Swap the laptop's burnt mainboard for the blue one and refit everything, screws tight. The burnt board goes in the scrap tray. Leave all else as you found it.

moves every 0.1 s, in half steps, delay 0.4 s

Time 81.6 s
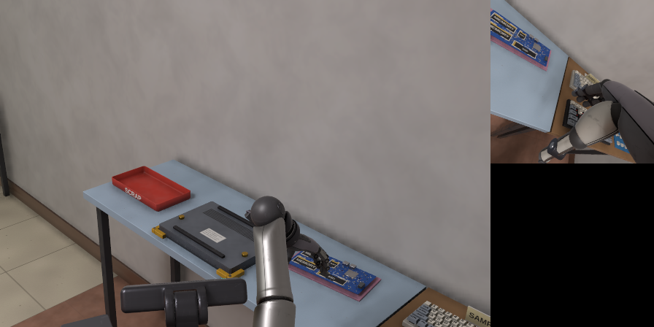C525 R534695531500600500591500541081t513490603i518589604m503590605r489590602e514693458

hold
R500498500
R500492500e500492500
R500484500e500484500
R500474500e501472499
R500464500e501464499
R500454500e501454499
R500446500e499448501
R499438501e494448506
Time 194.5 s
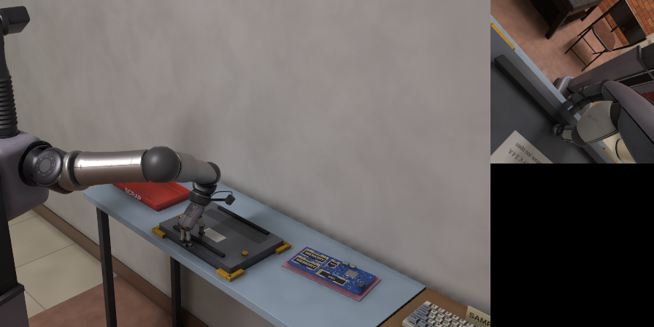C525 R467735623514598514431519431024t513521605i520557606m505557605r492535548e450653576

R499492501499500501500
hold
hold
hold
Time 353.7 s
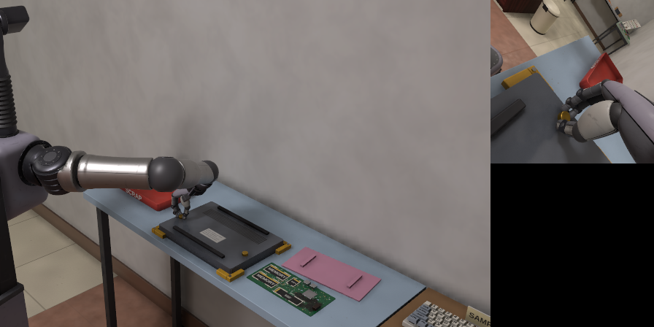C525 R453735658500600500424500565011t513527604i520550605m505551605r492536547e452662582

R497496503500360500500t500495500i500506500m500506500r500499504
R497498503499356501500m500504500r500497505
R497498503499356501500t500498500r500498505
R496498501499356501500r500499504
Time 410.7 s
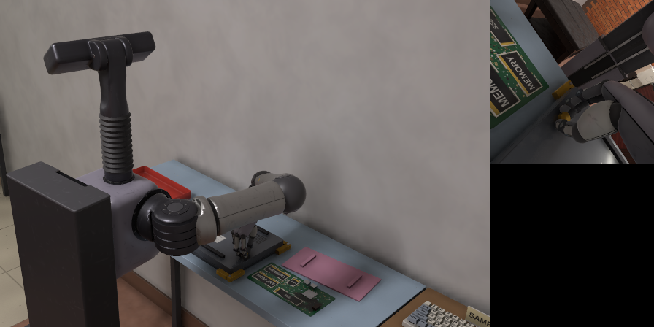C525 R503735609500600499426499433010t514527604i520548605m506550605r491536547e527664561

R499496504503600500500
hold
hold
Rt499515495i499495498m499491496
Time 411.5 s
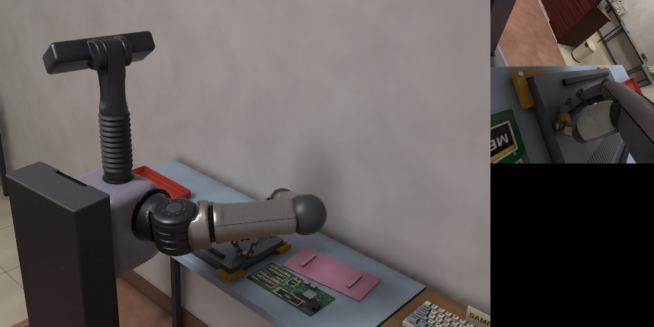C525 R503735609499600499405500531010t513526604i520547605m506550605r491536547e534662538

R500496503501496499500t501500500i499500500m500499500
R501494504501470499500t500498500i500502500m500501500
R501494504501426499500t500497500i500503500m501503500
R501496504501386499500t500497500i500504500m500504500
R499496504500364500500t500496500i500507500m500507500r500499502
R497496503500358500500i500507500m500505500r500499504
R496498501500356500500r500498505
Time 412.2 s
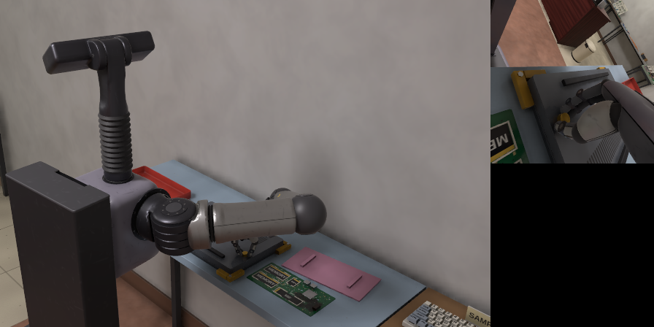C525 R503735609499600499403500524014t513524605i520550605m506551606r491536547e534663541

R497498500500356500500i500502500r500499505
R497498500500356500500r500499504
R497498500500356500500r500500503
R497498500500356500500e469486545
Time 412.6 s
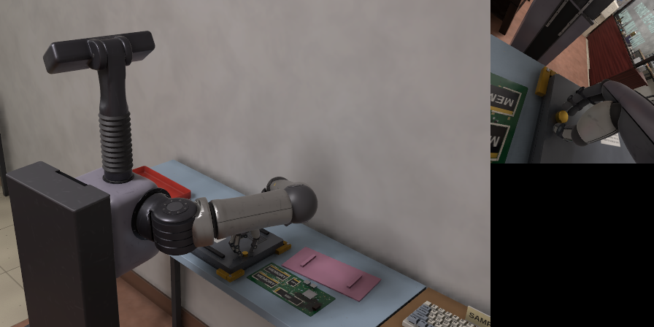C525 R503735610500600500413500451024t513521604i520557605m506558606r491535550e528664558

R496498499499356499500
R496498499499356499500
R496498499500356500500
R497498500500356500500
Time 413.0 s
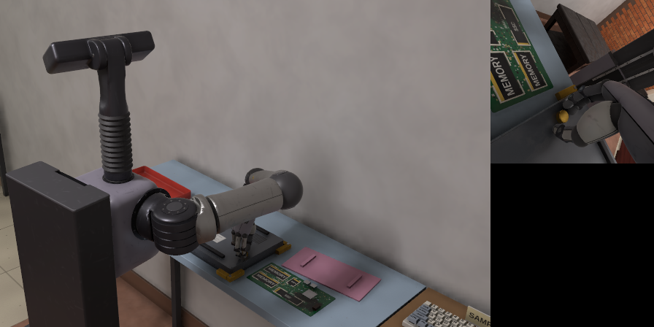C525 R503735610500600500477500403025t513520604i520558605m506558606r491534555e522662569

R497498500500356500500
R499498499500356500500
R497498497500356500500e520458455
R497498497500356500500
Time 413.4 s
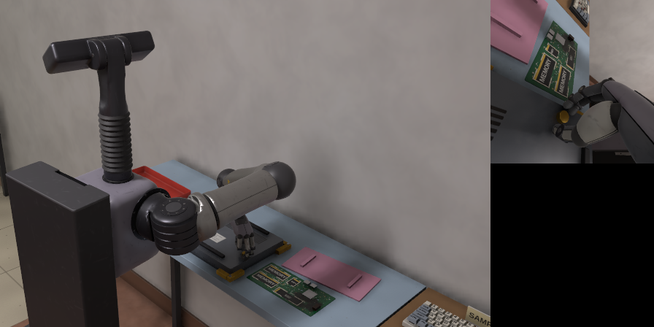C525 R503735610500600500557500418026t513520604i520558605m506558606r491534555e520657571

R497498497500356500500
R499498499500356500500
R499500499500356500500e537472398
R497500500500356500500
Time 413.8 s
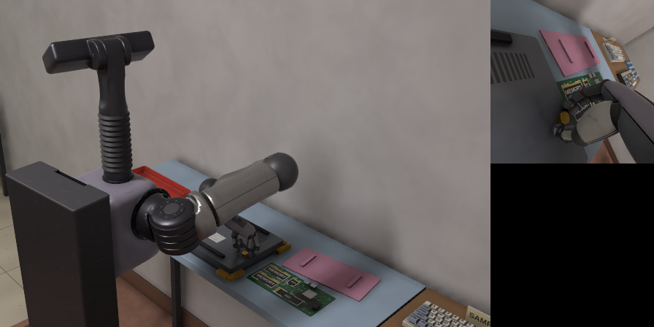C525 R503735610500600500599501486026t513520604i520558605m506558606r491534555e522650565

R497502500501356499500
R497502500501356499500
R499500499501380499500
R499498499500424500500e497480472
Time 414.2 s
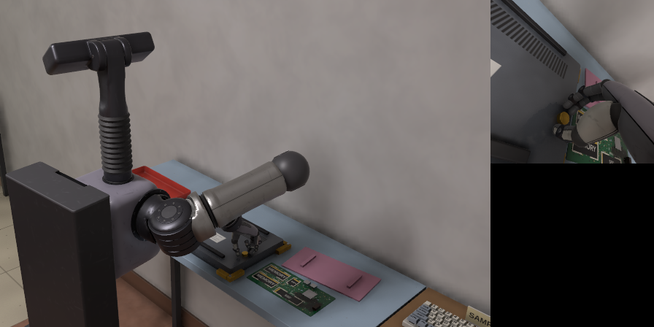C525 R503735609499600499577501563026t513520604i520558605m506558606r491534555e528644550

R497498500501464501500
hold
hold
hold
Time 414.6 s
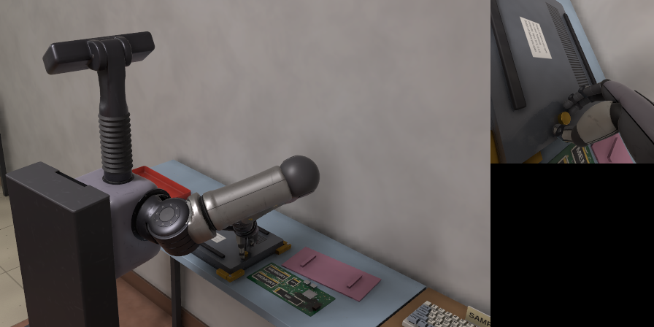C525 R503735609500600500512500599026t513520604i520558605m506558606r491534555e529639539

R499498501499504499500t500504500i500496500m499495500
R499498501499508499500t500505500m499494500
R499498501499510499500i500496500m500494499
R497500500500510500500t500504500i500495500m500494499
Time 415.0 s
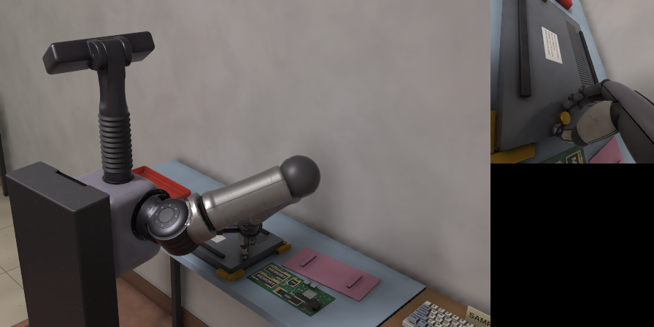C525 R503735609500600500502500600026t513520604i520558605m506558606r491534555e529640538

R497500500500508500500t500504500m500495500
R497500500500516500500t499504500i500495500m499500500
R497500500500552500500t500499500i500495500m500501500
R497500500500594500500t500501500i500498500m500498499
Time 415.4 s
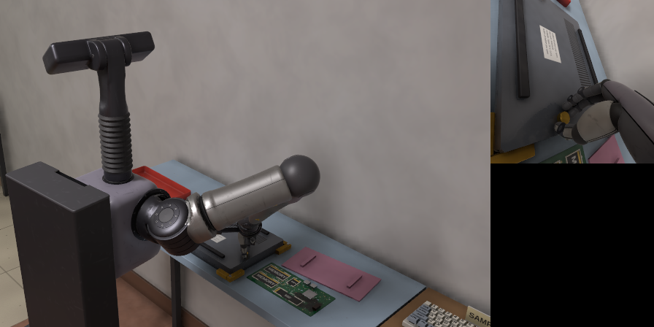C525 R503735609500600500507500600016t513525604i520554605m505552605r491534555e529640539

R497500500500624500500t501508498i499498499m500494498
R497500500500638500500t501514496i499495498m500491497r500500498
R497500500500642497500t502518494i498493497m500489496
R499498501500644497500r500500497
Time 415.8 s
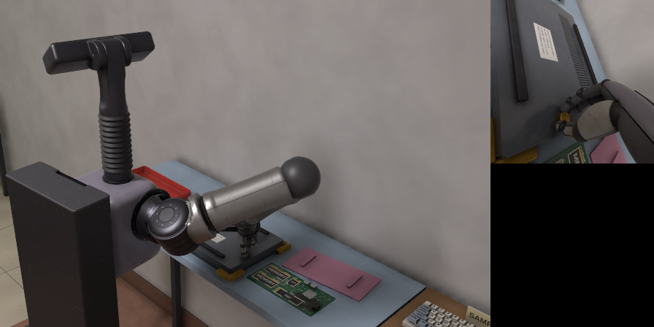C525 R503735609500600500523500597013t512525605i520550606m505552606r491534555e530643540

R497498500500642497500e467540592
R497498500499642499500m499490495r500500498
R497498500499642499500r500500498
R497498500499642499500t501516494r500500498
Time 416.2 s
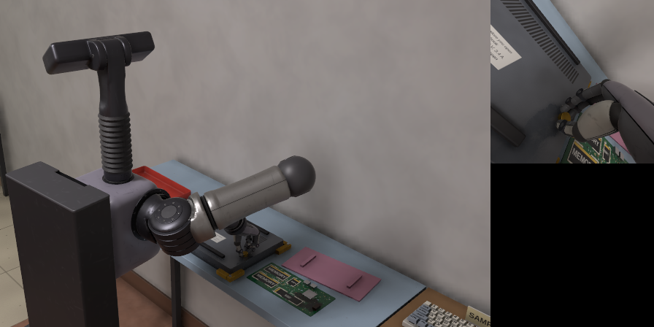C525 R503735609499600500585501553010t513528604i520549605m506551606r491534553e526647557

R496498499499642499500e479532538
R496498499500642500500r500501498e483522528
R496498499500644500500
R497498500501644499500
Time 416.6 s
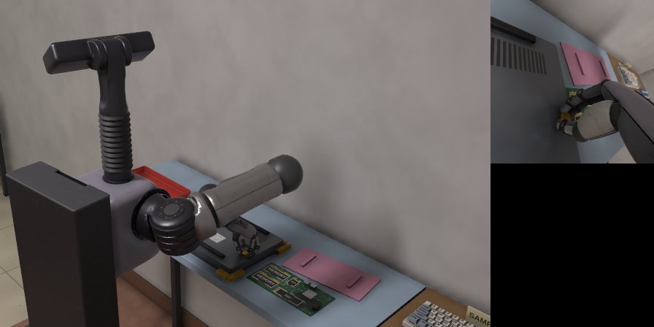C525 R503735610500600500597500474010t513528604i519549605m505551606r491534551e521654568

R496498499499644499500t500515495i499492497m499489495r500501498
R496498501500642500500
R496498501500642500500
R497498500501642499500
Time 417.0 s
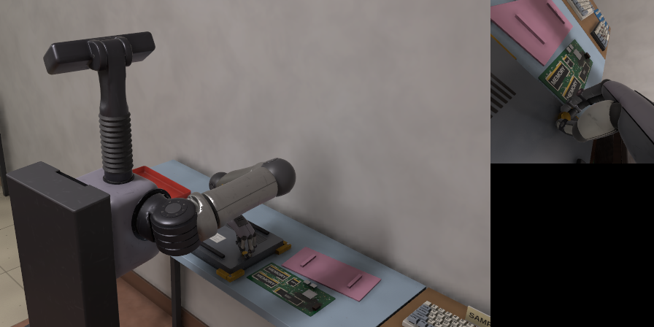C525 R503735610500600500547500412010t513529604i520550605m505551606r491535549e519659572

R496498501501644499500e544518428
R496498501501644499500
R496498501501644499500
R496498501501644499500
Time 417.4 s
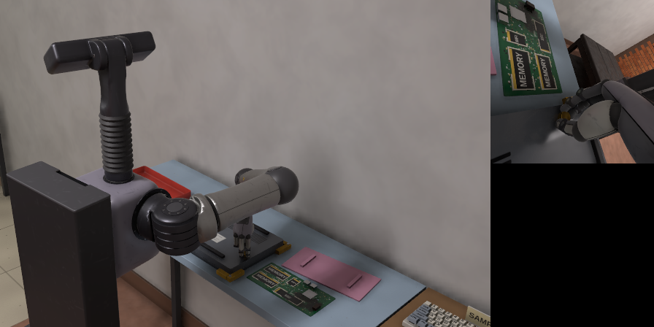C525 R503735609500600499468499405009t513529604i520550605m505551606r491536547e523663567

R496498501501644499500
R497498503503638500500
R497496503503598503500t499516494i499494498m500491496r500501500e518492418
R497496503503554503500
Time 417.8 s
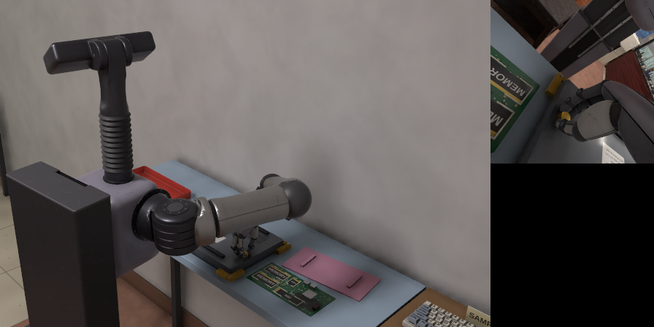C525 R503735609501600499409500459009t514528605i520549605m505550605r491536547e531664553

hold
hold
hold
hold
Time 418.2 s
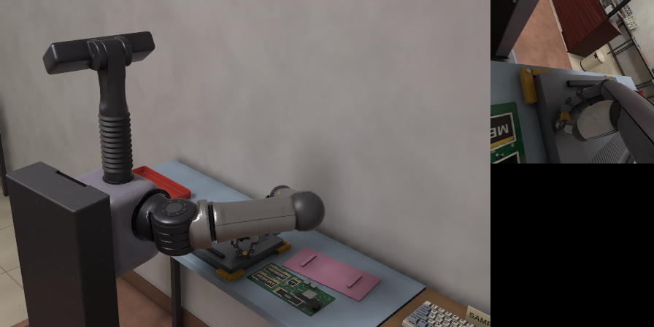C525 R503735609500600499404500527009t513527605i520549605m505550605r491536547e534662539

R499496504501496499500t499509497i499498499m500495498
R500496503501486499500t500499500i500500501m500499500
R500494503501448499500t500499500i500501500m500501500
R500494503503406497500t500498500i500503500m500503500
R499496504501374499500t500497499i500504499m500504499
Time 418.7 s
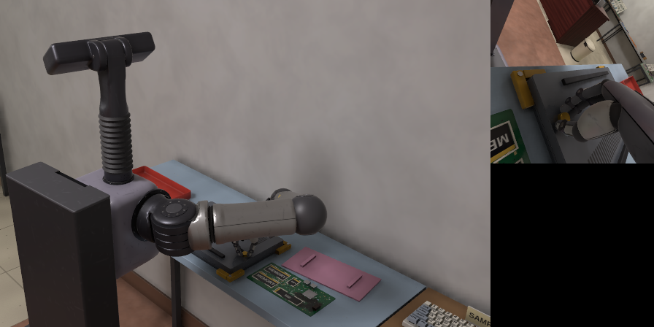C525 R503735609499600499405499532010t513527605i520548605m505550605r491537547e534662538

R497498503500360500500t500494500i500506500m500506500r500499502
R496498501500356500500t499496500i500506500m500505500r500499504
R497498500500354500500r500499504
R497498500500354500500r500499505
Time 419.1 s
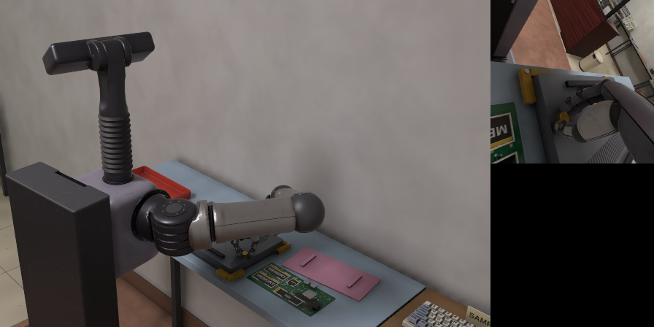C525 R503735609500600500400500500015t513525605i521552605m505552606r491537547e533663547

R497496500500356500500r500499504
R497496500499356499500i499500500r500499504e466488551
R497498500499356499500
R497498500500356500500e472456531
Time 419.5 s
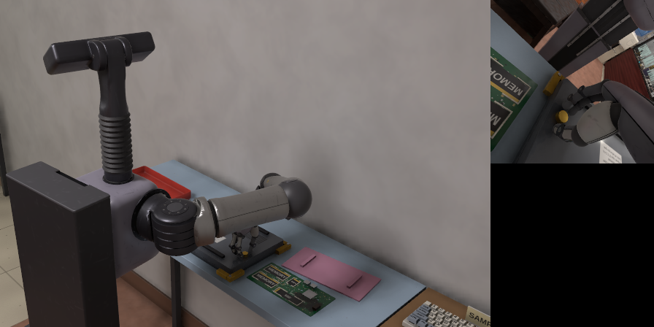C525 R503735610500600500432500427025t513521605i521558605m505558605r491535551e526664563

R497498500500356500500
R496498499499356501500
R496498499497356500500
R497498497500356500500
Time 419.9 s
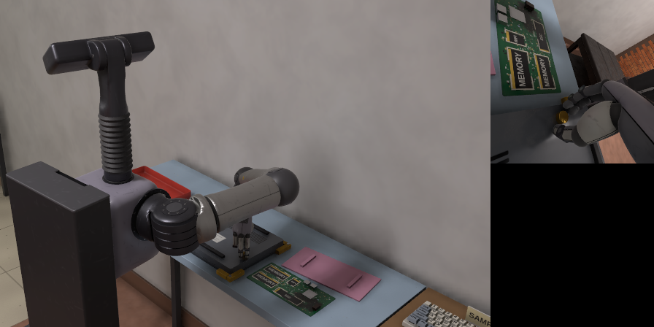C525 R503735610500600500508500400025t512520605i520558605m505558605r491534555e520660571

R499498499500356500500
R497498497500358500500
R497498497500358500500
R499498499500356500500e533466422
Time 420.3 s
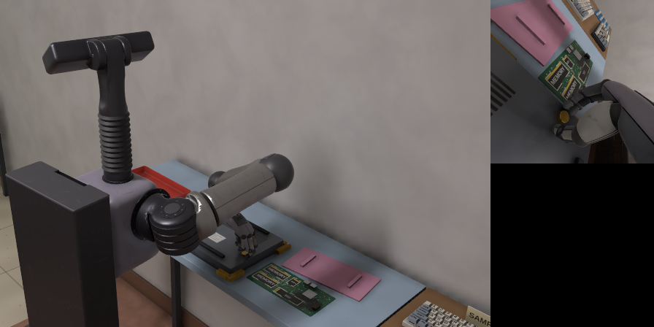C525 R503734610500600500579500439025t512520605i520558605m505558605r491534555e519652571

R499500499500356500500
R499500499500356500500
R497500500500356500500
R497502500500356500500
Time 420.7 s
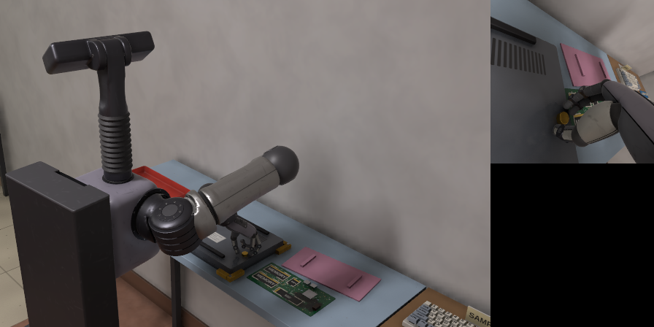C525 R503734609500600500599500517025t512520605i520558605m505558605r491534555e523644562

R497502500500362500500
R499500499503400500500
Re502492476
hold
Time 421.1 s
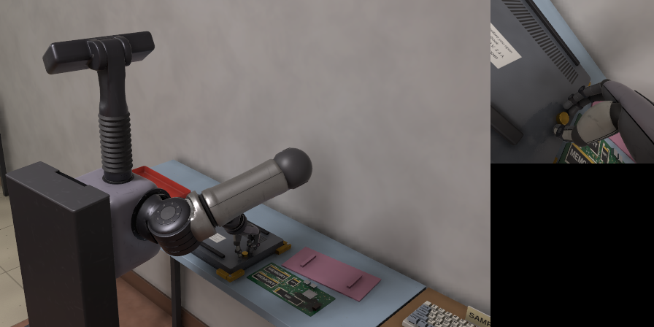C525 R503735609500600499555501584025t512520605i520558605m505558605r491534555e527640546

R497498500500496500500
hold
hold
R497500500499502501500t500506500i500496500m500495500
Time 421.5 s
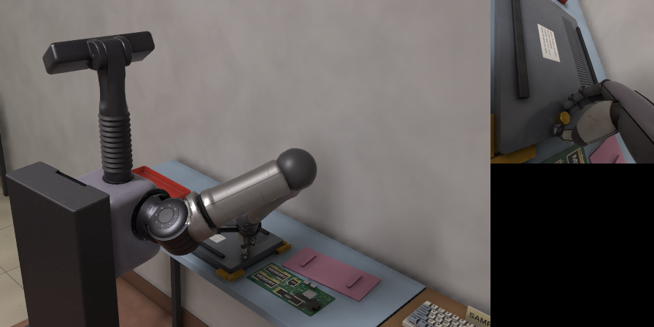C525 R503735609500600500504500600025t512520605i520558605m505558605r491534555e528637540

R497502500499506501500
R497500500497508500500i500496500m500494500
R496500501499508499500t500505500i500496500m500494500
R499498501500508500500t500505500i500496500m500497500
R497500500500516500500t500501500i500496500m500500499
